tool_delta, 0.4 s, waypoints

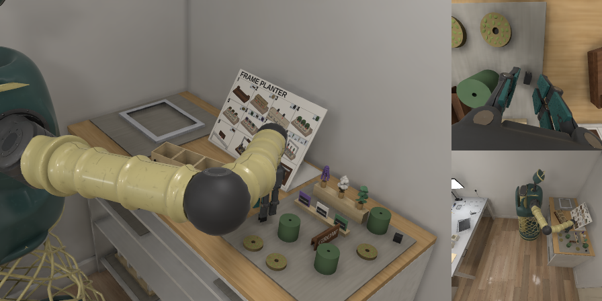R 151 850 1067, 0 100 0, -39 0 92, 36. Base. Camera 915, 2 53 85, 100 -4 0

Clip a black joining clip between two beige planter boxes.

R499503533500500495500 B500500500
